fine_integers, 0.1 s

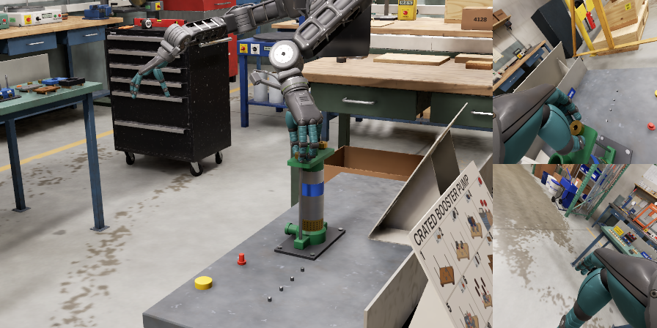R 612 -174 207, 0 0 -100, 100 0 0, 96, tips 15 -12 123, 21 106 124, 4 106 125, -13 107 122. L 181 716 239, 0 0 -100, 35 -94 0, 27, tips 15 -25 124, 24 -67 126, 6 -68 125, -11 -43 56. Base. Camera 337 2137 663, -2 -95 -30, -100 3 -2
61238,-17392,20735,22209,22219,0,9600,1497,-1205,12306,2110,10565,12424,396,10633,12532,-1253,10669,12162,18071,71584,23937,-30920,-5520,-70,2729,1460,-2523,12386,2415,-6739,12560,579,-6764,12515,-1072,-4304,5551,0,0,0

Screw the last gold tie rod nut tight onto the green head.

61222,-17391,20706,22213,22225,-1,9600,1492,-1200,12307,2112,10562,12425,393,10631,12533,-1256,10666,12164,18069,71587,23937,-28486,-13205,-65,2875,1471,-2421,12384,2412,-7025,12558,577,-6816,12514,-972,-4104,6151,11,10,-1
